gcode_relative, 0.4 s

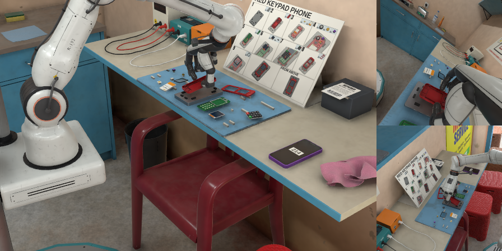R 594 95 49, -2 0 -100, -7 100 1, 25, tips 23 34 155, 24 98 157, 9 64 89, -14 60 80, -31 60 72. Base. Camera -131 -1332 791, 37 79 -49, 90 -44 -2

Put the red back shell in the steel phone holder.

G91 G1 X-4.2 Y-9.2 Z-13.1 A0.1 B0.0 C4.2 S10.4
